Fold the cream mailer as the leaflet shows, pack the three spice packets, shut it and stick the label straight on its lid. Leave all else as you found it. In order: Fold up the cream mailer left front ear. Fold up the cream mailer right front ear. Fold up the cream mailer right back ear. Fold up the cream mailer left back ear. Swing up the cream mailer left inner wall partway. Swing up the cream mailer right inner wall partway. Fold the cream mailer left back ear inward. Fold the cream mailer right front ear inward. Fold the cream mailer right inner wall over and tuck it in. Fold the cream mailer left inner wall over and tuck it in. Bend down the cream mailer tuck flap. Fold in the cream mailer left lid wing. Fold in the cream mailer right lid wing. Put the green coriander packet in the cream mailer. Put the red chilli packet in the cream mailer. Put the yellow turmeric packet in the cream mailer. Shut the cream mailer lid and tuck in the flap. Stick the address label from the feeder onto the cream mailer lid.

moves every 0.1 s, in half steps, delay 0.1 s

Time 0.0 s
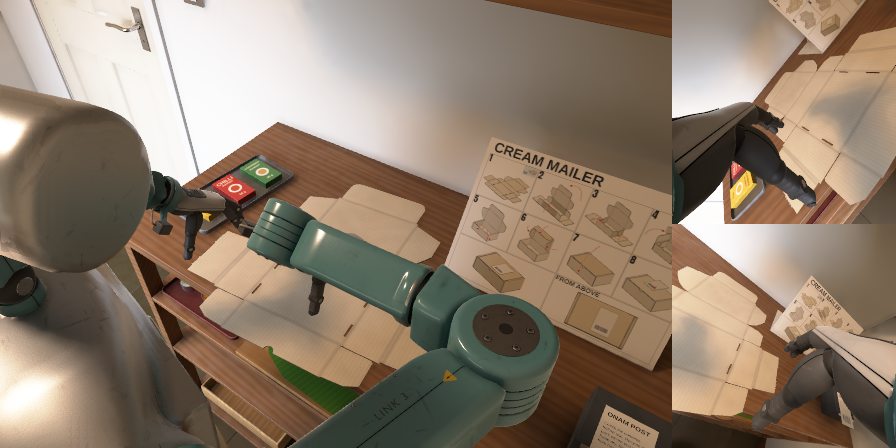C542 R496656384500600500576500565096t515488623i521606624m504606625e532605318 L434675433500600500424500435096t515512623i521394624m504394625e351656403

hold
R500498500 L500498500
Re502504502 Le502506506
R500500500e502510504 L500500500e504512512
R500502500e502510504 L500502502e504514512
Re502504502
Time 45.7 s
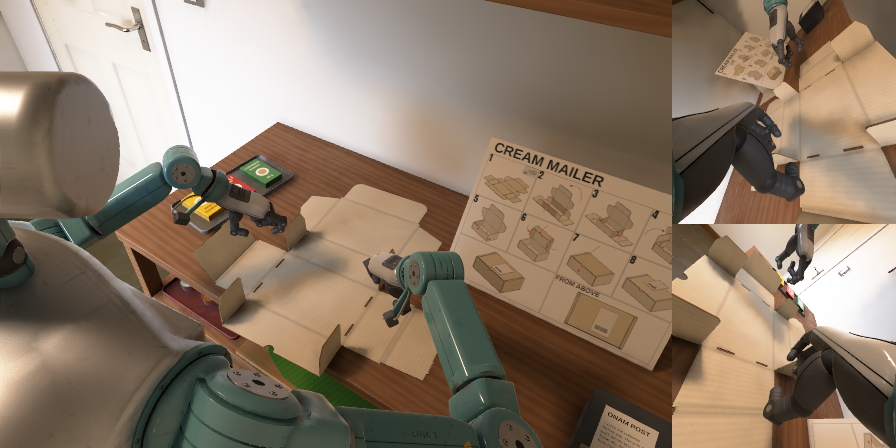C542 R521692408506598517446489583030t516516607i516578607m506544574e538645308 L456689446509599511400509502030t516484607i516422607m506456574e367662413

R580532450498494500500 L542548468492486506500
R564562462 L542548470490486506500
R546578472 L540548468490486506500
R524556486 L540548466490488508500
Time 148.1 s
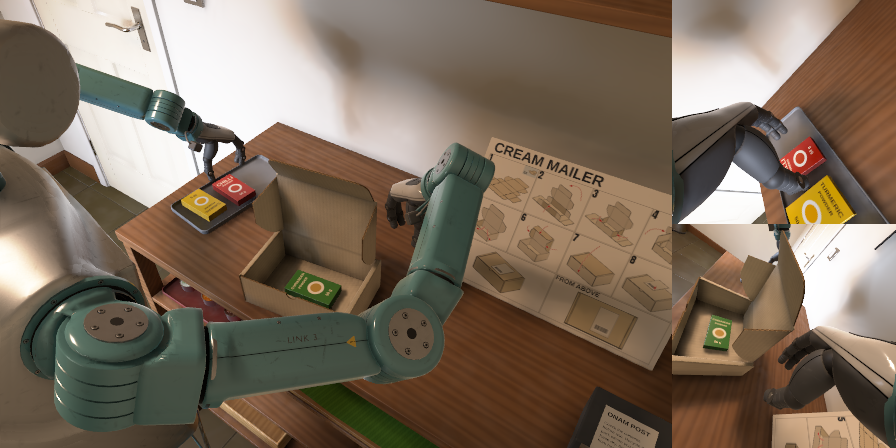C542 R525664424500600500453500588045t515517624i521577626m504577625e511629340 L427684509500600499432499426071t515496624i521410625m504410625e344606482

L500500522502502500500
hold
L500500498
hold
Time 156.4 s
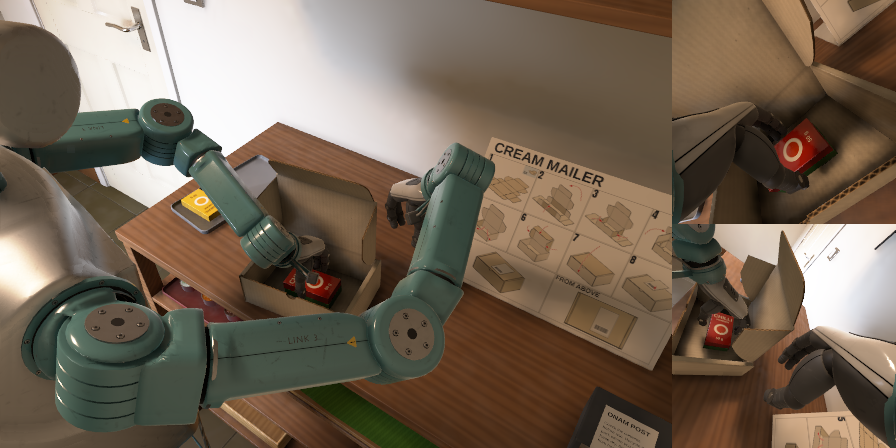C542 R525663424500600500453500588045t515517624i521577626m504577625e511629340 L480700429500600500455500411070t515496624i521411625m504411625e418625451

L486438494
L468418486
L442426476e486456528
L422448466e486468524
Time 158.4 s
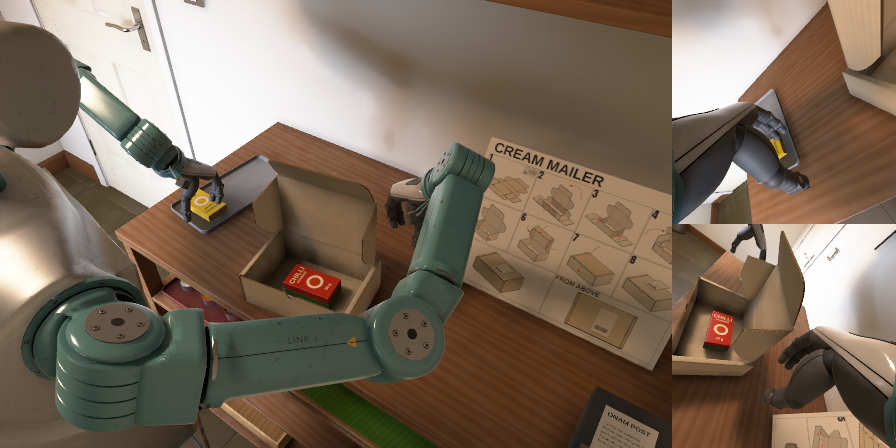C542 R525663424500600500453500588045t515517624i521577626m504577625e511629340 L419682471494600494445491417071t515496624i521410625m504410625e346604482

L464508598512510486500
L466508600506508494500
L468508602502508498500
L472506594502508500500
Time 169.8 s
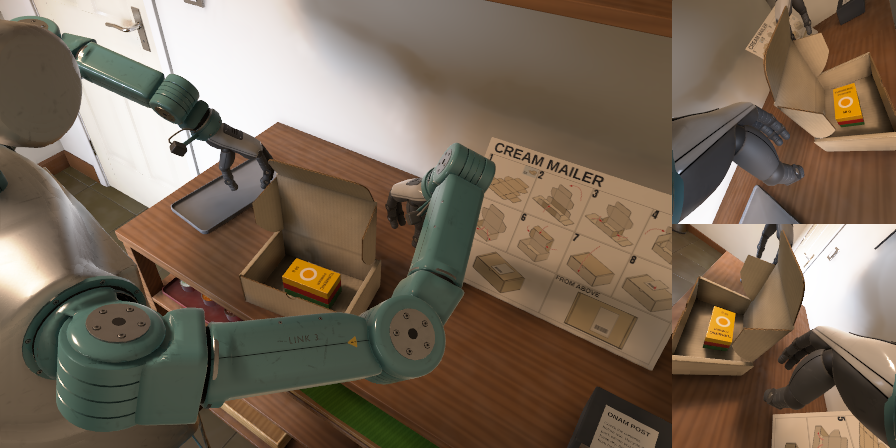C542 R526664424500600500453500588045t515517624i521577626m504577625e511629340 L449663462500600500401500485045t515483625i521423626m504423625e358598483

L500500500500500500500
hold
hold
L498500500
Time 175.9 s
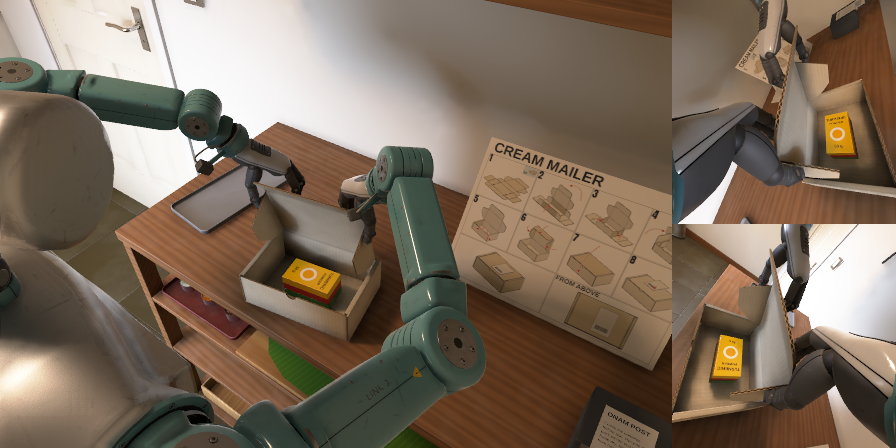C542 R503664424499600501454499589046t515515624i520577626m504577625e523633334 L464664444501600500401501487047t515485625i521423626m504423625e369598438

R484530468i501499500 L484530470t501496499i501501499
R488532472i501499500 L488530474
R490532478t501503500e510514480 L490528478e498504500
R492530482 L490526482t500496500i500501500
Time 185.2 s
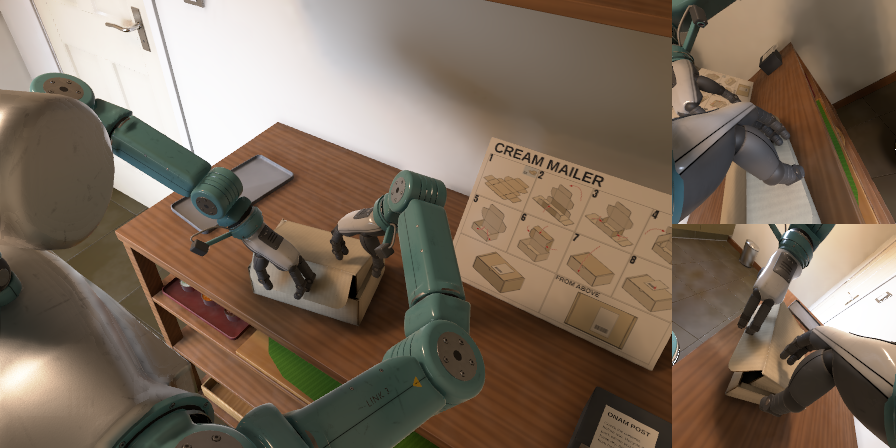C542 R503675416501600499423502564065t515506624i521587626m504587625e522634334 L468686411501600500405501532046t515484625i521423625m504422626e384605438

R508508516528518524500
R512512518536520530500i500496500
R510510520536520530500t500508500i500496500m500498500 L500500500
R510512520536520530500t500501500i500499500m500499500
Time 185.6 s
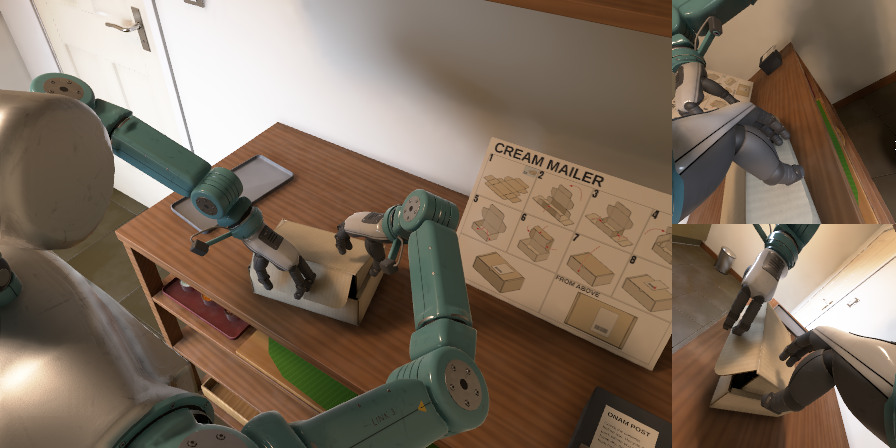C542 R504677420486597519433476570056t515511624i521583626m504582625e522644325 L468686411501600500405501532045t515484625i521423625m504423625e384605438

R508512520536520530500t500499500 L500500498500498500500
R508512520536520530500 L500496486500490502500m500500501
R506512520532520528500 L500490472500482502500
R502518516m500501500 L506484464500486500500
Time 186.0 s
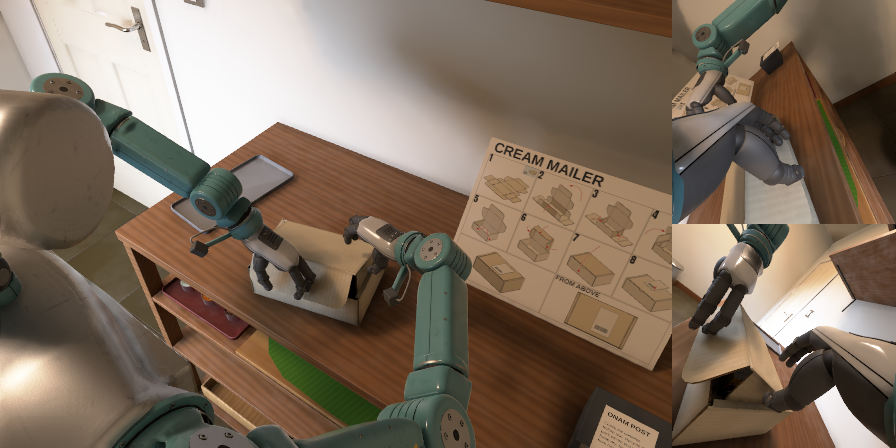C542 R505678426470584546452446569055t515512624i521582626m504582625e517655320 L468686409500600500404500527045t515484625i521423625m504424625e384606438

R498522510502506502500 L510482458
R496520506 L512484456
R498518502 L512486458
R498512500 L506492472
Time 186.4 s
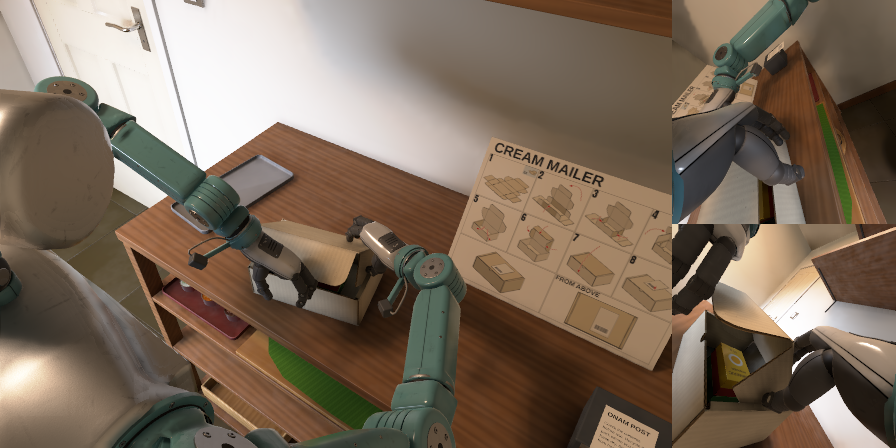C542 R505682428470581550457441569056t515511624i521583626m504583625e514657321 L470682400501600500403500523045t515484625i521423625m504423626e387607438

R500510500
hold
Rt500498500
hold
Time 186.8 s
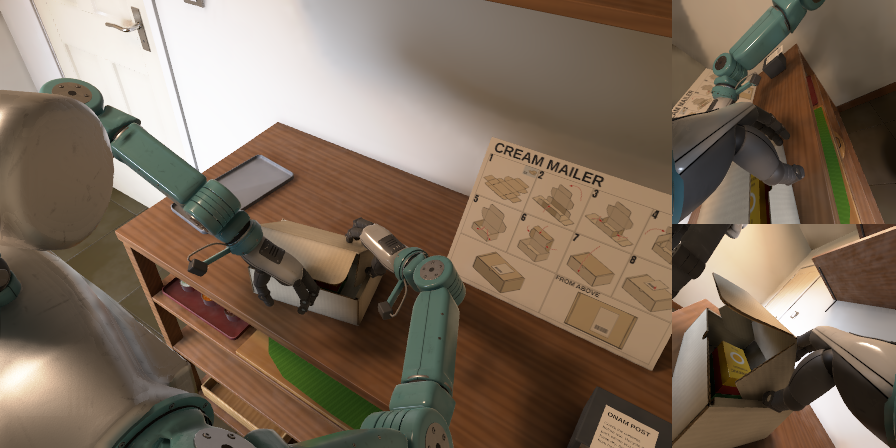C542 R505683428470581550457441569055t515513624i521583626m504583625e514657321 L470681398501600500403501523045t515484625i521423625m504423626e388607438

hold
Rt500496500i500498499
hold
Rt499496500
Ri500498500
Rt499495500
Ri500497500
hold
R500510500i500497501 L504490506e502484500
R500512498t499494501 L508472516e500468500
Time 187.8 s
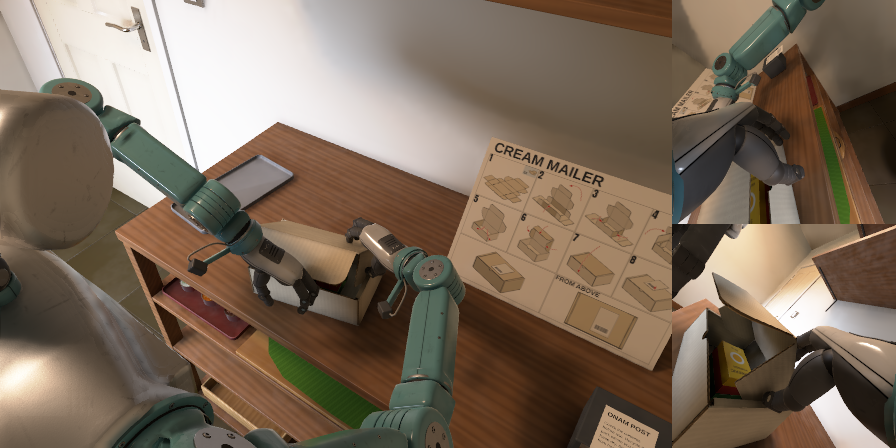C542 R505683428470581550457441569055t515513624i521583625m504583625e514657321 L470681398501600500403501523045t515484625i521423625m504423626e388606438

R500514498 L510470522
L510484522
Rt499493500 L508504520
L506520516
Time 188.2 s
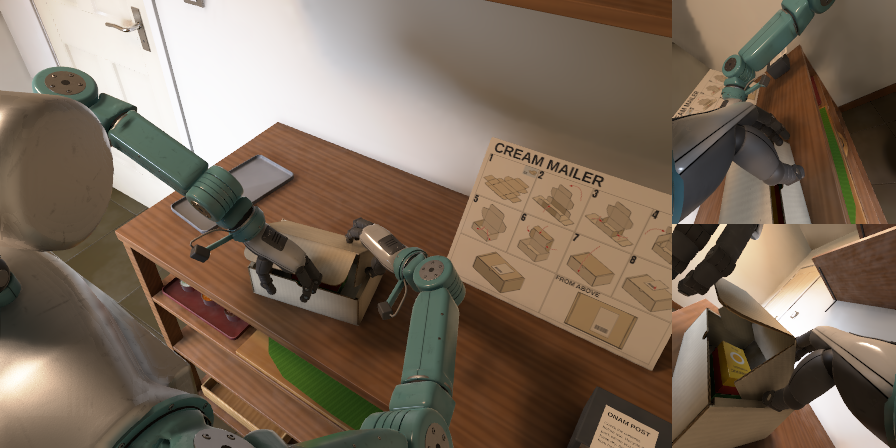C542 R505683428470581550457441569054t515514625i521582626m504583625e514657321 L472677402501600500403501523045t515484625i521423625m504423626e388602438

Rt499492500 L506530514
Rt499491499 L508532518
L510532522
Ri500497499 L512530524m500500499
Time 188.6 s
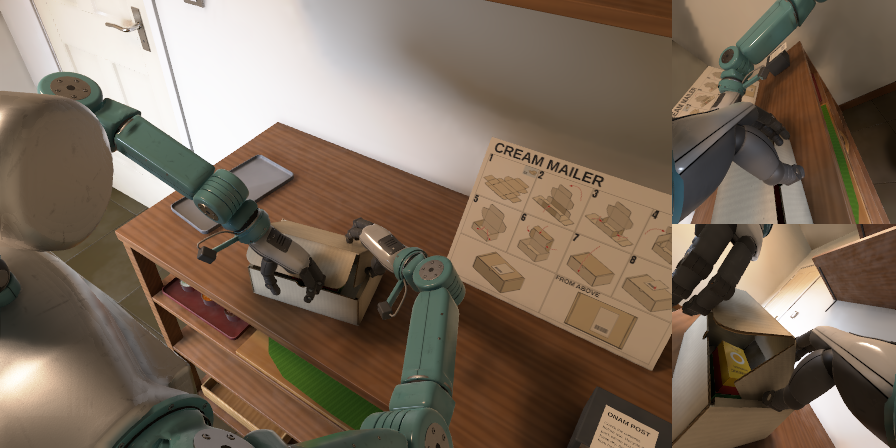C542 R505683428470581550457441569054t515513624i521582626m504583625e514657321 L473683405501600500403501523045t515484625i521423625m504423626e389606437

Rt499491500 L512522528
Rt499491500 L514512530m499499500
L514504532e510492498
Rt499490500 L514500530e510490498
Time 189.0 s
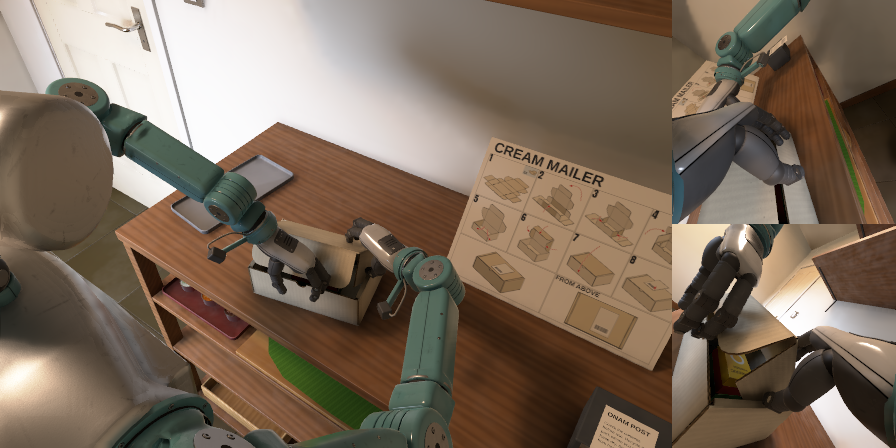C542 R505683428470581550457441569055t515512624i521583625m504583625e514657321 L476687410500600500403500524045t515484625i521423625m505424625e391607437

L512498526e508492498
L508498520
L506496514m498498500
Rt498491500i501494501
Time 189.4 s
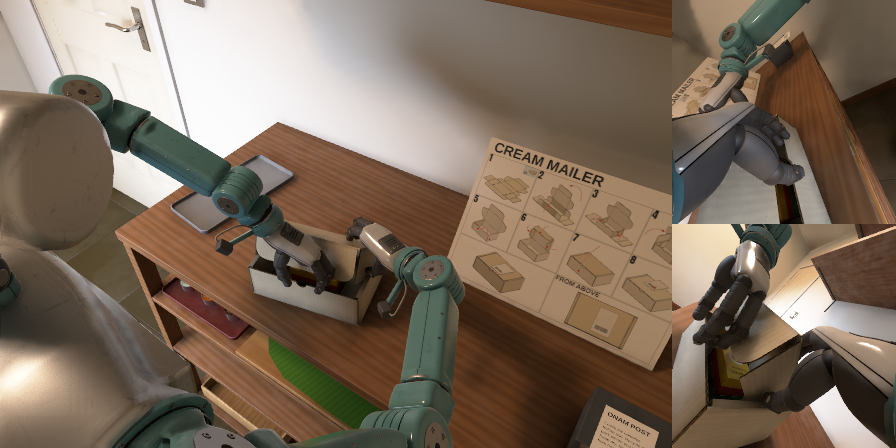C542 R505682428470581551458441568057t516511624i520584625m504583625e514657321 L477687414500600500403500524045t515484625i521423625m505424625e392606437

Ri502494501
hold
Ri502494500
Ri501494500
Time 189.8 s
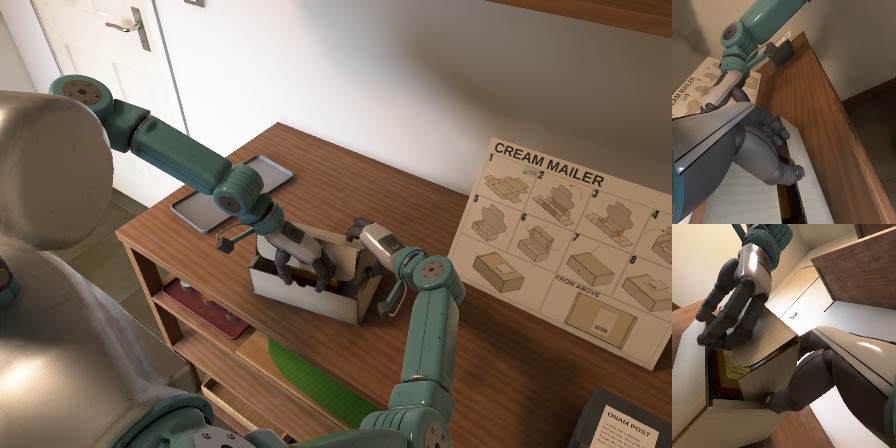C542 R505682428470580551458441568056t516511624i521583626m504583625e514657321 L478687415500600500403500524046t515484625i521423625m504423625e392606437

hold
Rt498490500
Lm500499500
R500516498498498498500
hold
R500516498496498498500
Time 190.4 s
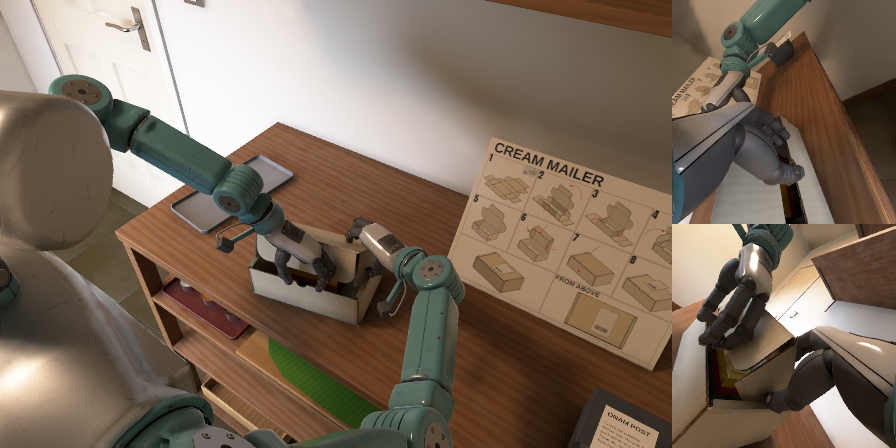C542 R505682428470581550457441569055t516512624i522581626m504583625e514657321 L478687415500600500403500523046t515484625i521423625m504423625e392606437

R496518502486498492500t497490500i500497499e514484506 Lm499500500
R494518506474498484500e520470516 L502500502
R496520506470500482500
R496520506472500482500i500499500 L502500502
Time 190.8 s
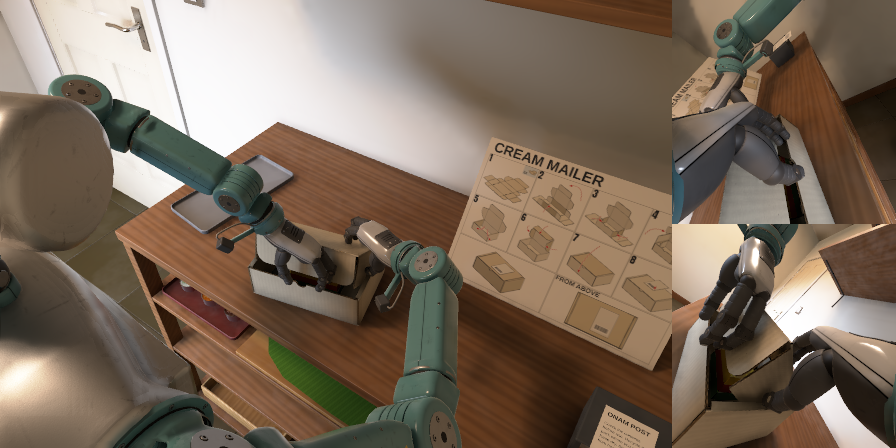C542 R505683429475588541453452574055t515511625i521581625m504583625e517652324 L478686415501600500403500523046t515484625i521423625m504423625e392606437

R498522502474500482500 L500500498
R500522502476500484500t499491499i500498501 L498500494
R500522500478500486500t500499500i500496501m500499500 L496500492
R500522500480498488500t501504499i500494500m500498499 L498500492
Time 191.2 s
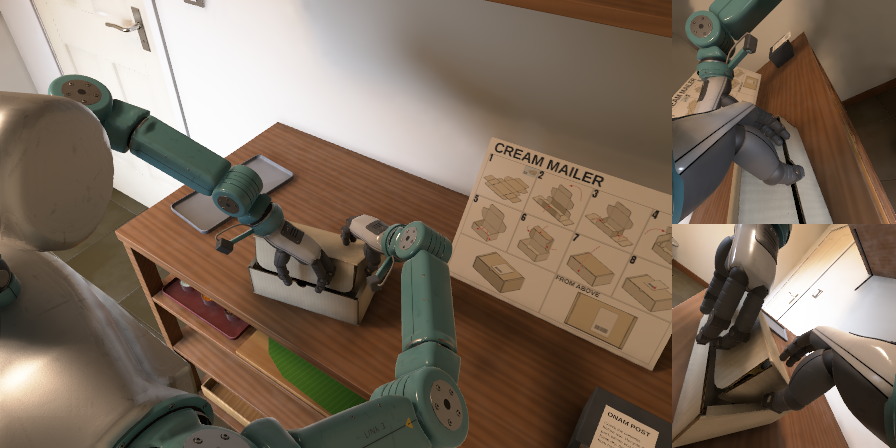C542 R504684430485595527450469581058t514510625i521583625m504583625e518646329 L477686414501600500403501523045t515484625i521423625m504423625e392606437

R500520500486498492500t501507500i500494500m500498500
Rt502507500i500493500m500498500
Rt501508499i500491499m500497500 L500502500m501500500
Rt501509499
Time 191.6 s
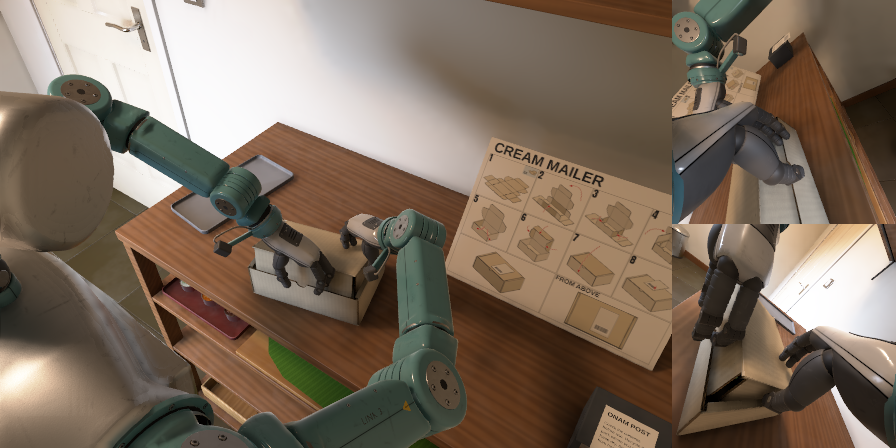C542 R504685430488597520448477582055t515512624i521583626m504580625e518645331 L477686413501600500403501523046t515484625i521423625m503423625e392606437

Rt501506500i499492500
Rt501504500
Rt501503500i500494500
Rt501502500
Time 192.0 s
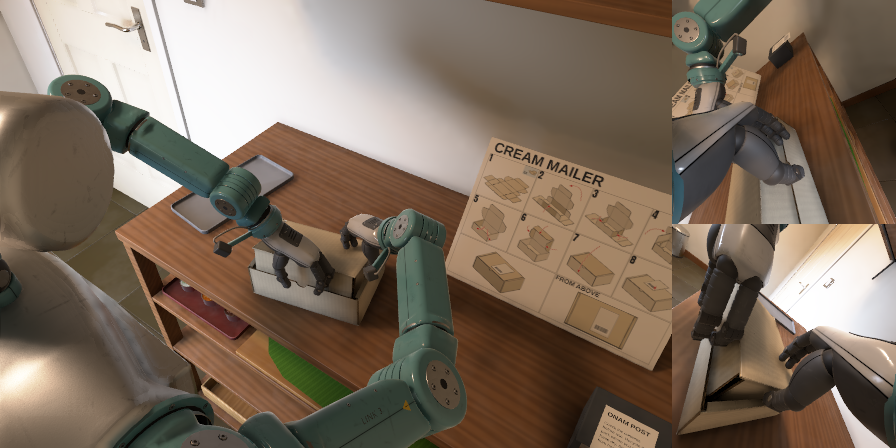C542 R504685430488597520448477582052t515513624i521581626m504578625e518645331 L477686413501600500403501523046t515484625i521423625m504423625e392606437

Rt501501500
Ri500495499m500501500
Rt501500500
R500510498494500498500i500496500 L498500498
R498500502490500494500 L496498494
R502492498480496488500t501500500 L490490488
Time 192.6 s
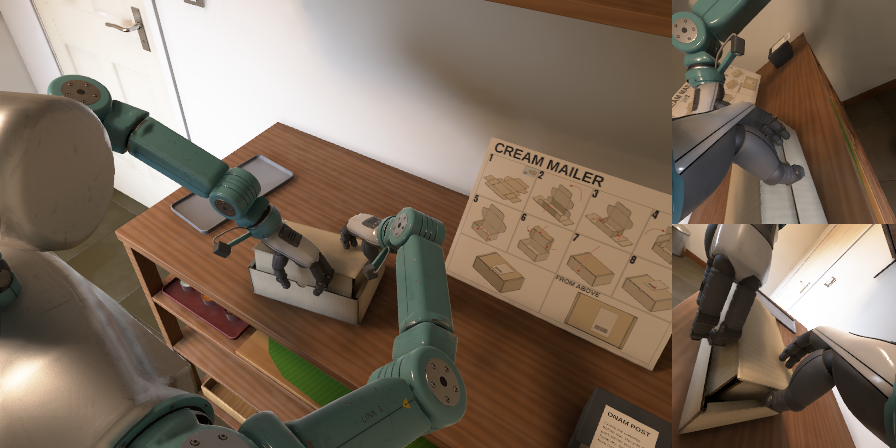C542 R504685430490598517448480583053t515512624i522581625m504579625e518643333 L476686412501600500403501523046t515484625i521423625m504423625e391606437

R512484492468492478500t501499500i500499500m500502500 L482482482
R514480476470486478500t500496500i500504500m500506500 L466470488
R504480462484478488500t500495500i500506500m500507500 L446460502
R496490460494474498500 L436456522500496500500t500495500i500505500m500505500
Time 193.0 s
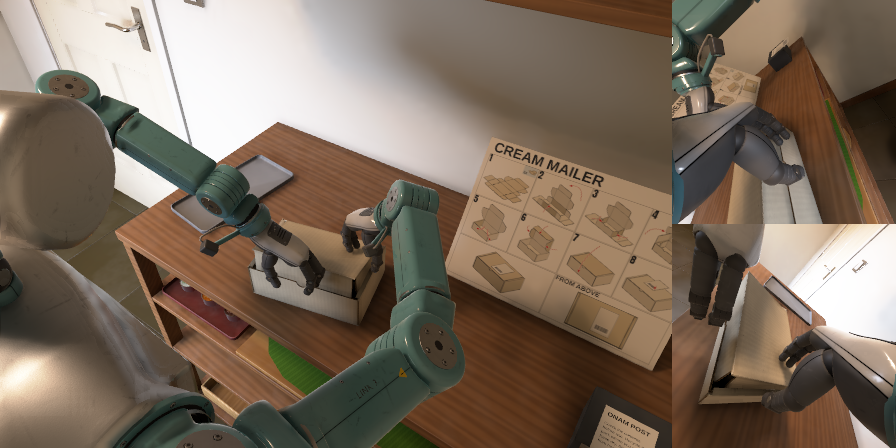C542 R506682426501600500440501580057t515510624i521583625m504583625e517636338 L471682410501600500403501523046t515484625i521423625m504423625e388604438

R494502470498476500500t500497500i500503500m500503500 L440460544500492500500e422470502
R496514482500484500500i500501500 L450468562500486500500t500495500i500505500m500505500e432476498
R498524490e502506494 L462476576500482502500t500495500i500504500m500504500e444482496
R498526494498498500500 L470482582500480502500t500492498i500505499m500503499e454488496
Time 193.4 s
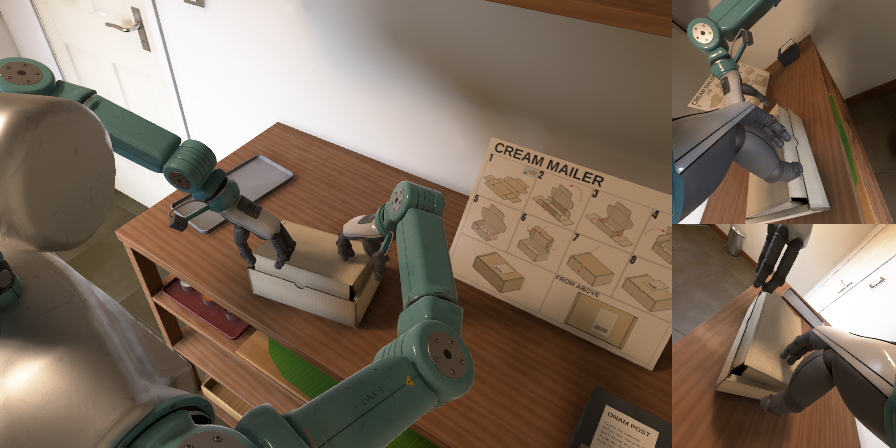C542 R505684420502600499429501571066t515507624i521588625m504587625e520637335 L459673422501600501401501514034t515478625i521429625m504429625e369598438

R498522496e496504498 L474482584500480500500t500499500i500502500m500502500
R498522496e492508498 L474486586500480500500t500494499i500504500m500502500
R500516498e494502498 L476482588500480500500t501487497i500509498m500505499
R500518496 L474486584500480502500t500502500i500499500m500499500
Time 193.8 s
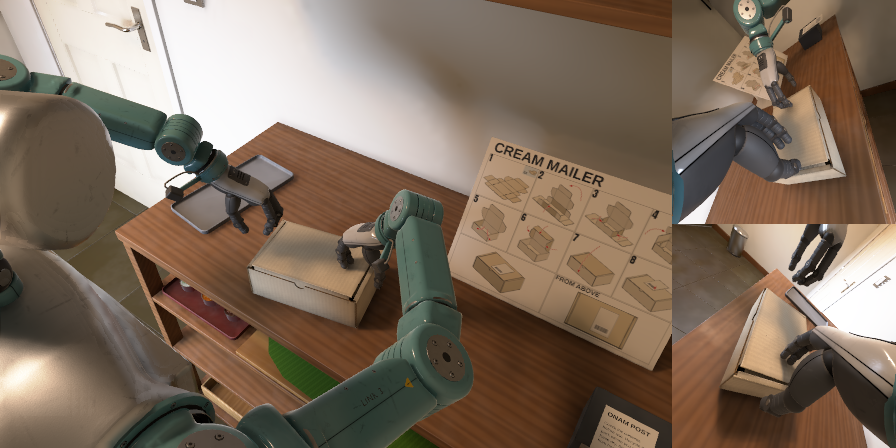C542 R505687420502600499429502571066t515507624i521588625m504587625e519638335 L453670440501600500400501499021t515470623i521435625m504432625e361596437

R500514498 L474484586500480500500
R500508500m500500501 L480486566500484500500m500497501
L490494534
Rm500501501
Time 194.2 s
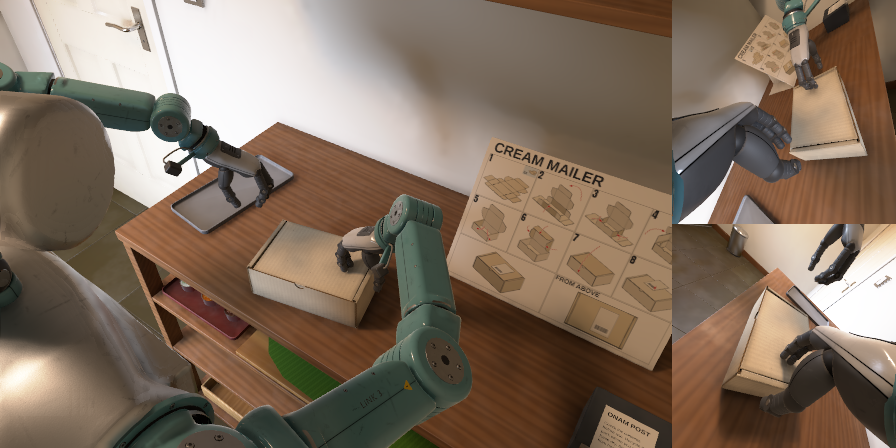C542 R505688420501600499429501571065t515507624i521587625m504587625e519639334 L449667453501600500401501488030t515476624i521431625m504430625e358597436

R502508500
hold
hold
R502496500
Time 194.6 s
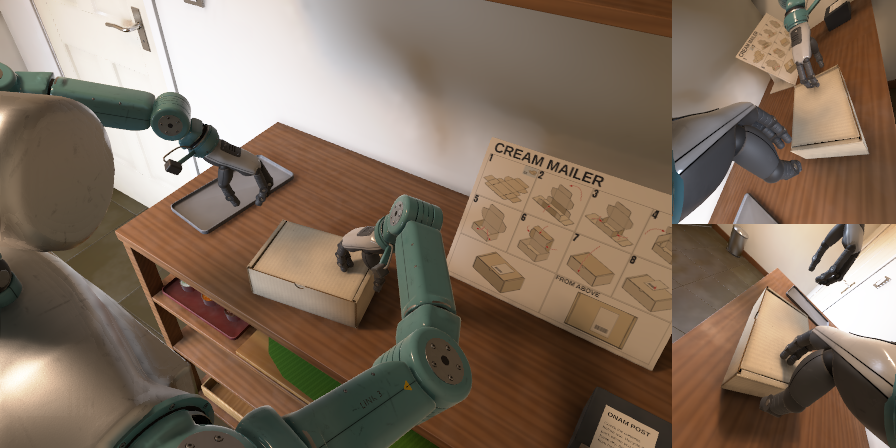C542 R505688420501600500429501570065t515507624i521587625m504586625e519639334 L449667453501600500401501489030t515476624i521431625m504430625e358597436

R504480496498500498500t500504500i500497500m500498501
R514452486500494494500t500509500i500492500m500491500
R528432470500486490500t500513500i500488500m500488500
R548442448500478484500t500512500i500488500m500488500
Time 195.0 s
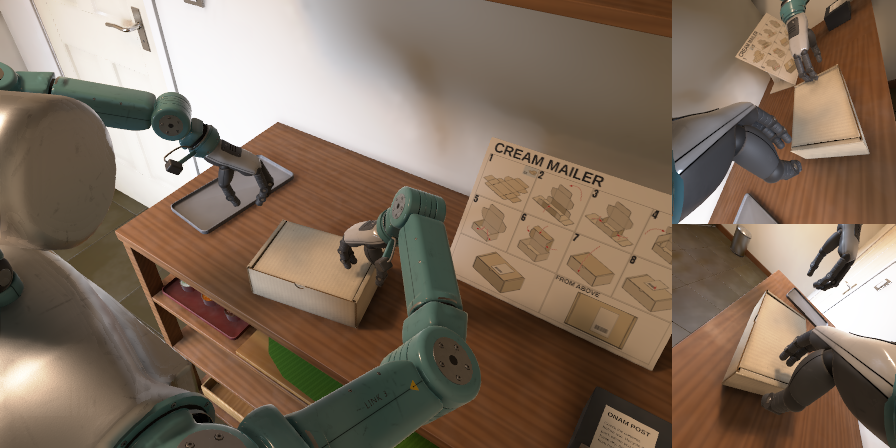C542 R508680416506600500426504567050t515514624i521580626m504579625e523636332 L449667453501600500401501489030t515476624i521431625m504430625e358597436

R564466432500472478500t500510500i500490500m500493500
R572480422500468474500t501507499i500495499m500497499
R574482420500466474500t500498500i500498500m500498500
R572484418500466474500t500501500i500498500m500497500
